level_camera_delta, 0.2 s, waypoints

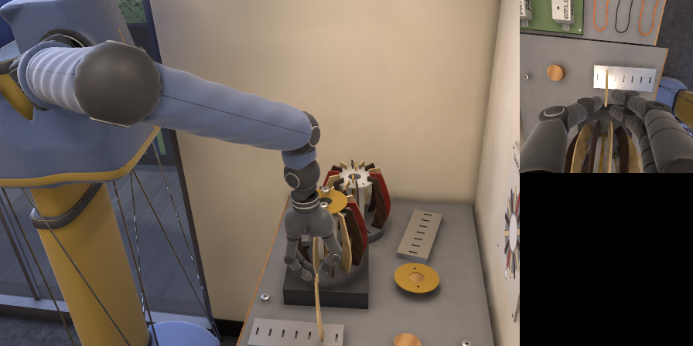R 46 836 961, 5 100 -1, -98 6 20, 12, tips 0 -18 176, 15 17 178, -15 17 178. Base. Camera 1071, -5 51 86, 100 10 0

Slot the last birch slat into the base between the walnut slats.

R501503499510499498501t500501500i500500500m500500500 B500500500
